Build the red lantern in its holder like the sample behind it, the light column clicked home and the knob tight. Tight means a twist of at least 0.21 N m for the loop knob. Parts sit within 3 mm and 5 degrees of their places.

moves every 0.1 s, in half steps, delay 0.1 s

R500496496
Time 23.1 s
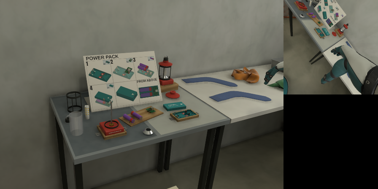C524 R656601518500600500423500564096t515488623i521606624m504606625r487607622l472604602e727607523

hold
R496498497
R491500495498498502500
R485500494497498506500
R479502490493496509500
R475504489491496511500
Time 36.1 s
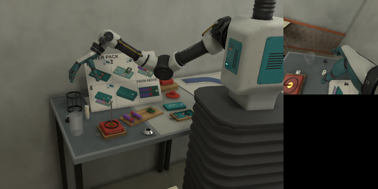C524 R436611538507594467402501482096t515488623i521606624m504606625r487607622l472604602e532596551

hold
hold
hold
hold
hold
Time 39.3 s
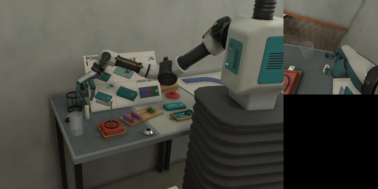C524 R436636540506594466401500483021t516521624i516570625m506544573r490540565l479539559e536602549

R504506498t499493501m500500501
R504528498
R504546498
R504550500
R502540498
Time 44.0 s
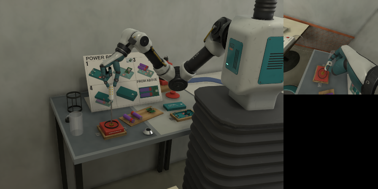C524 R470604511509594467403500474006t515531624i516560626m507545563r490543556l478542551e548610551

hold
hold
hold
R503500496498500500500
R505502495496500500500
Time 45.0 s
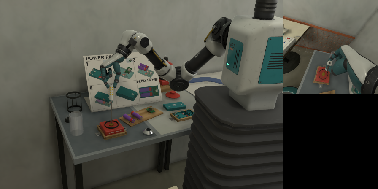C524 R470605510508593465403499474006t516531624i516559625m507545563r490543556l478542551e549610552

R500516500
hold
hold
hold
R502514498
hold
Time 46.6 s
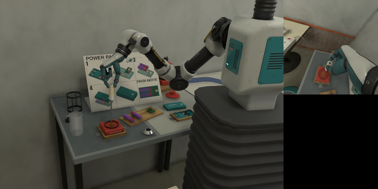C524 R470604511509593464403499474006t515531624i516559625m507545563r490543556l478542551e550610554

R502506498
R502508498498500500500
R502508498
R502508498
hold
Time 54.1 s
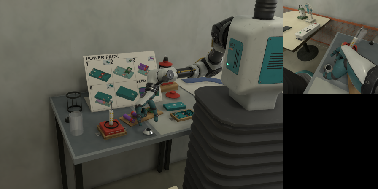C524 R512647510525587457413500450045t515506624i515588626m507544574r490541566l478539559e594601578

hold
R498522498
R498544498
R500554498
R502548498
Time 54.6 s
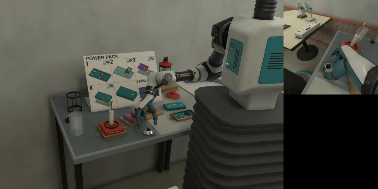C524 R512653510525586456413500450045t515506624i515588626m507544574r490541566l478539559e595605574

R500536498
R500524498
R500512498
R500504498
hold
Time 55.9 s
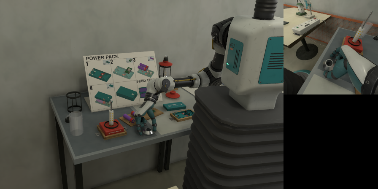C524 R512660510525587457413500450039t516510624i515584626m507544574r490541566l478539559e597610567

Rt500504500i500495500
Ri500495500
Rt500504500i500495500
Ri500494500
Rt500504500i500494500
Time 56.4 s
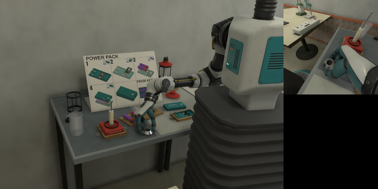C524 R512660510525587456413500450030t515516624i515577626m507544574r490541566l478539559e597610567

Rt500503500i501496499
Rt500508499i501492498m500500498r500500498l501500498
Rt500512499i501489498m500500497r500500497
Rl501501497
Rt500512498i501489498m500500497r500500497
Ri501488498m500500497r500500497l501500498
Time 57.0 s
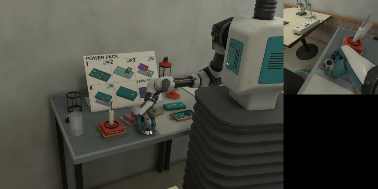C524 R512660510525587457413500450028t516517625i515575625m507544572r490541564l479539557e597610567

Rm500500497l500500498
Rm500500497r500500497l500500498
hold
R500486498m500500497r500501497l500501498
R498464498
R495434495500504500500m500500497r500501497l500501498
R491410491500506500500
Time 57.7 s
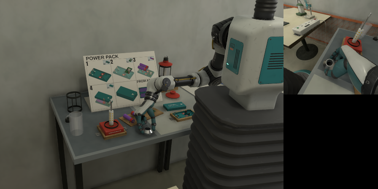C524 R512658510525587457413500451028t515517624i515575625m507544566r490541558l479541553e596609569

R482396486498510500500
R470392481498510498500m500501499r499501499l500501499
R455392477498512498500
R443398479498512498500
R435404482498514500500
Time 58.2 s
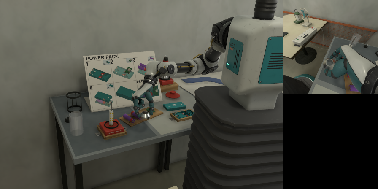C524 R507634507522586454410500457028t515517624i515575625m507544563r490542556l478542551e587598581

R428410486498514500500
R423414493500516500500
R416420502500518500500
R413430510500522500500
R406444521502526500500
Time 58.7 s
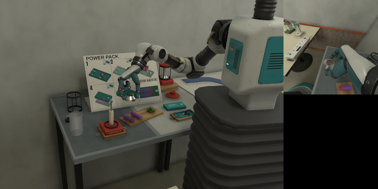C524 R489613505516586451405500469028t515517624i515575625m507545563r490542556l478542551e570603573

R414476524504528502500
R430520524504526502500
R458554517502520502500
R483560510502512500500
R498560502
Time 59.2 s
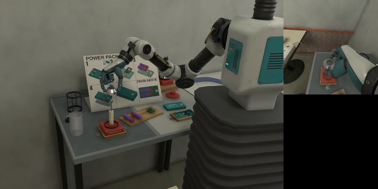C524 R470611511506586450401501489028t515517624i515575625m507545563r490542556l478542551e558611559

R504564500
R502568498500502502500
R502564498
R502548498
R502524498
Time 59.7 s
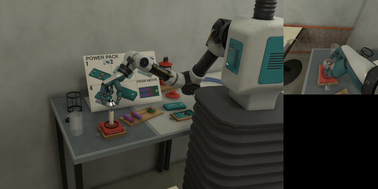C524 R470627511504586450400500492028t515517624i515575625m507545563r490542556l478542551e565616553

hold
R502498498
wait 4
R502496500
hold
hold
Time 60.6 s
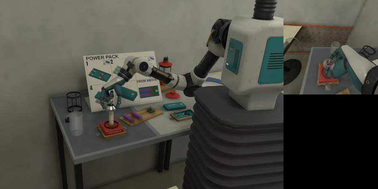C524 R470630511504586450400500492028t515517624i515575625m507545563r490542556l478542551e566617552

hold
R504500498500500498500
R506504497500500496500
R506514497
R502528498
R502546498
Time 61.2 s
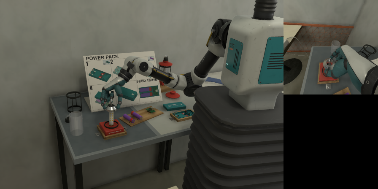C524 R470631511506586450400502492028t515517624i515575625m507545563r490542556l478542551e567617552

R502560498
R502566498
R500564498
R500548498
R502530498
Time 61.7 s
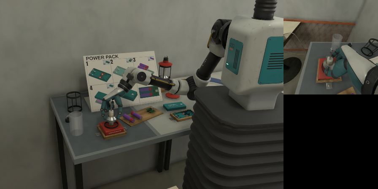C524 R470646511506586450400502492028t515517624i515575625m507545563r490542556l478542551e570620547

R502512498
hold
hold
Rt500509499i501492499r500501500
Rt500503500i500497500r500501500
Rt500499500i500501500r500499500
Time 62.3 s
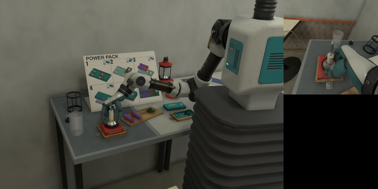C524 R471650511506586450400502492028t515516624i515575625m507545563r490542556l478542551e571621546

Rt500497500i500503500r500499500
Rt500497500i500504500
hold
hold
Ri499504500
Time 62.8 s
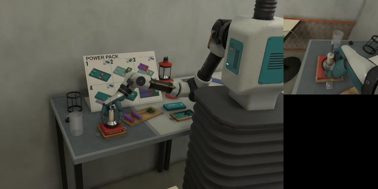C524 R471650511506586450400502492033t515513624i515576625m507545563r490542556l478542551e571621546

hold
Ri499505500
hold
Ri499506500
R498494498i500506500
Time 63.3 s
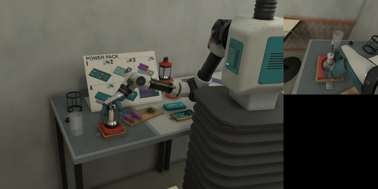C524 R471650511506586450400502492033t515512624i515577625m507545563r490542556l478542551e571621546

R498488498i500507500
R498482498
R500486498i500503500m500499502r500500502l500499501
Rt500501500i500498501m500499506r500500504l500498504
Rr500499503l501497504
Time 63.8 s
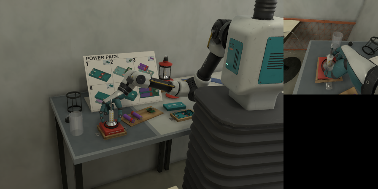C524 R470648511506586450400502492036t515512624i515583625m507544564r490542557l478541551e571621547

Rm500500506r500499506l501499505
Rm500500506
R502482498t500487500i500512500r500499504l500500503
R502454498r500500502
R500424498r500500502l500500502
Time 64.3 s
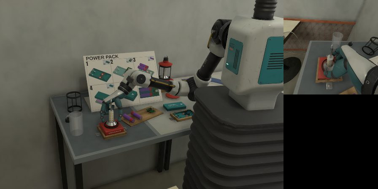C524 R470646511506586450400502492042t515508625i514587626m507543573r490540564l478539558e571621547

R500406498r500500502
R502398498l501500501
R502394498
R490396499
R468400500502500500500
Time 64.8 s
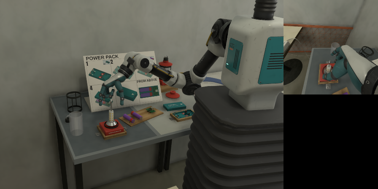C524 R470624511505586450400502492053t515500624i515593626m507543574r490540566l479539559e565616554

R436422500504500500500
R405454497504500502500
R384488492504502502500
R380516488506504501500
R389542483508508501500
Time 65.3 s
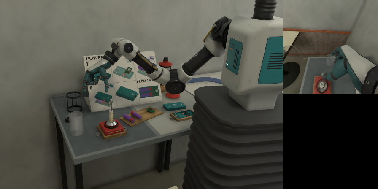C524 R451612511505588452400502493053t515500624i515593626m507543574r490540566l479539559e544611544

R401562480510510503500
R427570481508510503500
R456568485509510505500
R481552492
R496530497
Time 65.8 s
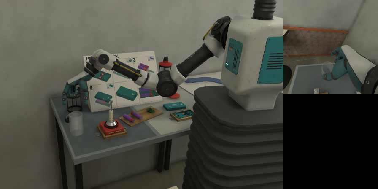C524 R431626507501590457400501499053t515500624i515593626m507543574r490540566l479539559e532607526

hold
hold
hold
hold
R502520498
R504542500
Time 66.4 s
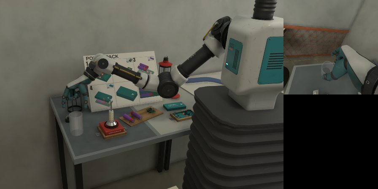C524 R431629507500591458400500500053t515500624i515593626m507543574r490540566l479539559e533608525

R504554500
R502546500
R502534498
R504522498
R504508498
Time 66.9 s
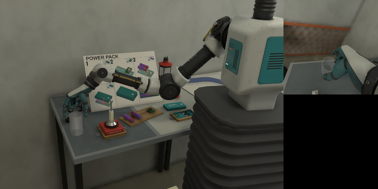C524 R431640507500591458400500500053t515500624i515593626m507543574r490540566l479539559e535609524

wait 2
Rt500505500i500497500
hold
Rt500505500
Rt500505500i500497500
Rt500505500
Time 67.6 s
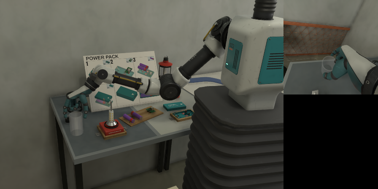C524 R431641507500591458400500500047t515505624i515590626m507543574r490540566l479539559e535610524

Rt500505500i500497500
Rt500504500i500497500
Rt500504500
Rt500504500i500497500
Rt500504500i500497500
Ri500497500
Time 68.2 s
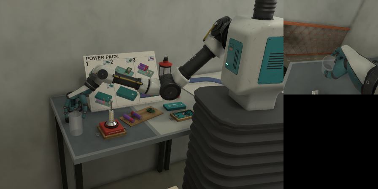C524 R431641507500591458400500500038t515512624i515585626m507543574r490540566l479539559e535610524

Rt500503500i500496500
Rt501500500i501500500
Rt501505500i501496500m500500499r500500499l500500499
Rt501509499i501492499m500500497r500500497l500500497
Rt500511499i500489499
Rt500512499i500488499m500500497r500500497
Ri501488499m500500497r500500497l501501498
Rm500500497l501501498
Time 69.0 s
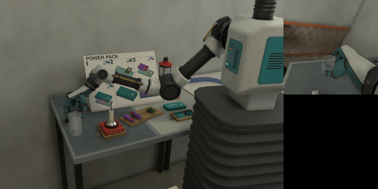C524 R431641507500591458400500500033t515515624i515582625m507544570r490540563l479539556e535610524

Rm500500497r500500497l501501498
Rt501512498m500500497r500500497l500500498
hold
R502484500m500500497r500501497l500500498
R502460500
R502430500
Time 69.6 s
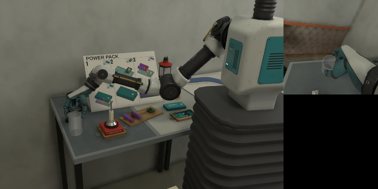C524 R431641507500591458400500500033t515515624i515582625m507544566r490540559l479540553e535610524

R504406500m500501498r500501499l500501499
R510390501502500500500
R516382502
R527382505502498500500r499501499l500501499
R539388509504498500500
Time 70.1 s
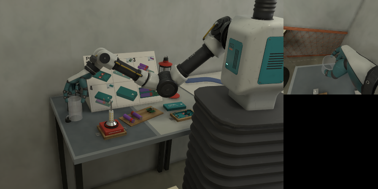C524 R432620508499591458400500501033t515515624i515582625m507545563r490541557l478541551e531607525

R558396511
R576410511
R594428509
R605442506
R611462501498500498500
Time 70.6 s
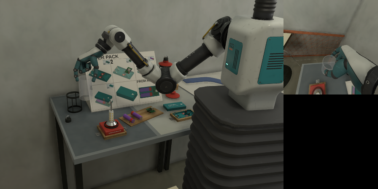C524 R447597511499592460400499500033t515515624i515582625m507545563r490542556l478542551e532606533

R611482499496500498500
R592504497
R560526495496498498500
R528546495
R509562495
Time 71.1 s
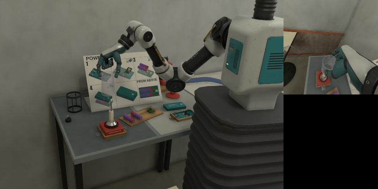C524 R469594511499591458400499501033t515515624i515582625m507545563r490542556l478542551e546610548

R503570496500500498500
R502578496
R502582498
R502584500
R502578500
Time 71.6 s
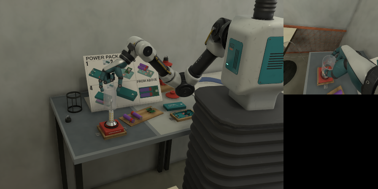C524 R470612511500591457400500500033t515515624i515582625m507545563r490542556l478542551e557617547

R502568498
R502548498
R502524498
R502504498
hold
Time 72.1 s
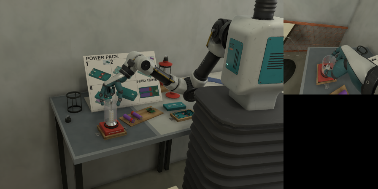C524 R470627511500591457400500500033t515515624i515582625m507545563r490542556l478542551e565620544

hold
hold
R504498498
R508502499
R508512499
R504520500
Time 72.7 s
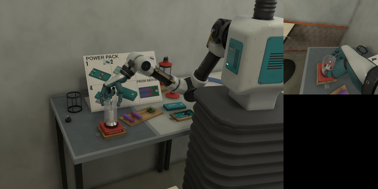C524 R471627511500591458400500500033t515515624i515582625m507545563r490542556l478542551e566621544

R502524498
R500522498t502512499i500488499r500501500
hold
hold
R502498498
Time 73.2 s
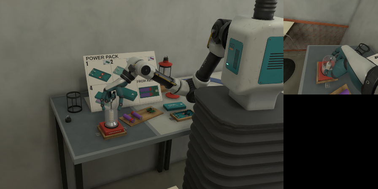C524 R471632511500590457400500500034t516515624i515582625m507545563r490543556l478542551e568622544

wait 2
Rt500506500i500494500
Rt500499500i500499500
Rt500498500i500502500
Rt500496500i500504500
Rt500488500i500510500m500499503r500499502l500499501
Rt499486500i500512500m500499506r500500504l501497503
Rt500490500i501506500m500500507r500499504l501498506
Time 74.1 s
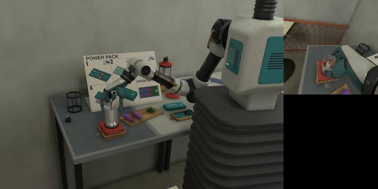C524 R471633511500591458400500500041t516510625i514587625m507544563r490543556l478542551e568622543

Rt500496500m500500506r500498506l501499504
Rm500500506r500498505l500500502
Rt499500500r500499504l500500502
hold
Rr500500502
